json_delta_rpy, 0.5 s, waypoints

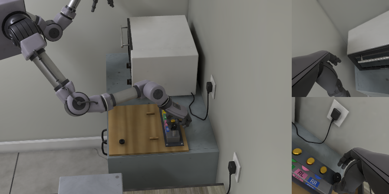R 517 -611 98, 0 0 -100, 87 -50 0, 47, tips 10 14 124, 23 75 125, 5 75 125, -11 40 66, -27 38 59. L 617 192 328, 0 0 -100, -100 0 0, 96, tips 15 12 123, 26 -105 124, 5 -106 125, -16 -106 122, -40 -102 103. Base. Camera -441 -1766 1354, 45 66 -59, 82 -57 0

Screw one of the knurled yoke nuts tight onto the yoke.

{"right": {"position": {"x": -11.6, "y": 8.0, "z": -1.0}, "rotation": {"roll": 0.1, "pitch": 0.1, "yaw": -0.1}, "grip": 0.44, "thumb": {"thumb_x": 5.2, "thumb_y": 4.8, "thumb_z": 0.2}, "index": {"index_x": -0.1, "index_y": 0.1, "index_z": 0.0}, "middle": {"middle_x": 0.0, "middle_y": 0.1, "middle_z": 0.0}, "ring": {"ring_x": -0.2, "ring_y": 0.0, "ring_z": 0.1}, "little": {"little_x": -0.3, "little_y": 0.1, "little_z": -0.6}}, "left": {"position": {"x": -0.2, "y": -0.1, "z": -0.1}}, "base": {"forward": 0.1, "left": 0.2, "turn_left": 0.0}}
